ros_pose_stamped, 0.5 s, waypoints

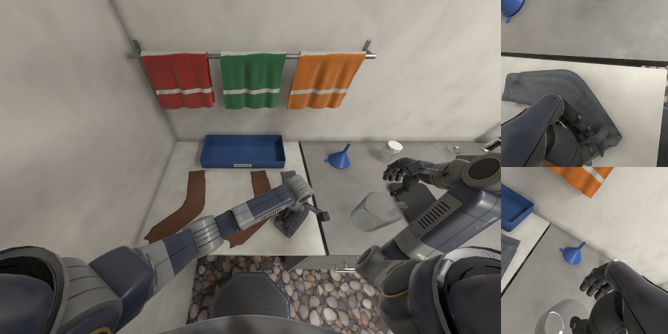R 379 -430 551, 0 0 -100, 98 -21 0, 41, tips 15 19 124, 21 75 126, 4 75 126, -13 75 122, -28 78 109. L 349 -151 316, -36 35 -87, -63 60 50, 2, tips 15 -29 124, 22 -45 124, 5 -45 124, -13 -47 122, -28 -48 109. Base. Head 0 52. Camera 108 -2 985, 62 0 -79, 0 -100 0
right_pose: {position: {x: 0.3786, y: -0.4299, z: 0.5511}, orientation: {x: 0.777, y: 0.629, z: 0.000, w: 0.002}}
right_gripper: {position: 0.0415}
right_thumb: {thumb_x: 0.0146, thumb_y: 0.0189, thumb_z: 0.1243}
right_index: {index_x: 0.0207, index_y: 0.0755, index_z: 0.1257}
right_middle: {middle_x: 0.0035, middle_y: 0.0753, middle_z: 0.1257}
right_ring: {ring_x: -0.0126, ring_y: 0.0753, ring_z: 0.1219}
right_little: {little_x: -0.0278, little_y: 0.0777, little_z: 0.1092}
left_pose: {position: {x: 0.3494, y: -0.1508, z: 0.3158}, orientation: {x: 0.379, y: -0.888, z: -0.238, w: 0.101}}
left_gripper: {position: 0.0017}
left_thumb: {thumb_x: 0.0154, thumb_y: -0.0286, thumb_z: 0.1236}
left_index: {index_x: 0.0215, index_y: -0.0453, index_z: 0.1238}
left_middle: {middle_x: 0.0053, middle_y: -0.0454, middle_z: 0.1244}
left_ring: {ring_x: -0.0129, ring_y: -0.0468, ring_z: 0.1217}
left_little: {little_x: -0.0280, little_y: -0.0484, little_z: 0.1094}
base: {forward: 0.0000, left: 0.0000, turn_left: 0.000}
head: {pan: 0.001, tilt: 0.906}

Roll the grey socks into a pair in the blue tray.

right_pose: {position: {x: 0.3784, y: -0.4304, z: 0.5509}, orientation: {x: 0.777, y: 0.629, z: 0.000, w: 0.002}}
right_gripper: {position: 0.0416}
right_thumb: {thumb_x: 0.0153, thumb_y: 0.0196, thumb_z: 0.1242}
right_index: {index_x: 0.0207, index_y: 0.0756, index_z: 0.1257}
right_ring: {ring_x: -0.0126, ring_y: 0.0755, ring_z: 0.1219}
right_little: {little_x: -0.0277, little_y: 0.0778, little_z: 0.1091}
left_pose: {position: {x: 0.3573, y: -0.1581, z: 0.3098}, orientation: {x: 0.379, y: -0.888, z: -0.238, w: 0.101}}
left_gripper: {position: 0.0000}
left_thumb: {thumb_x: 0.0183, thumb_y: -0.0568, thumb_z: 0.1132}
left_index: {index_x: 0.0188, index_y: -0.0312, index_z: 0.1163}
left_middle: {middle_x: 0.0050, middle_y: -0.0389, middle_z: 0.1207}
left_ring: {ring_x: -0.0129, ring_y: -0.0476, ring_z: 0.1217}
left_little: {little_x: -0.0279, little_y: -0.0484, little_z: 0.1094}
base: {forward: 0.0000, left: -0.0002, turn_left: 0.000}
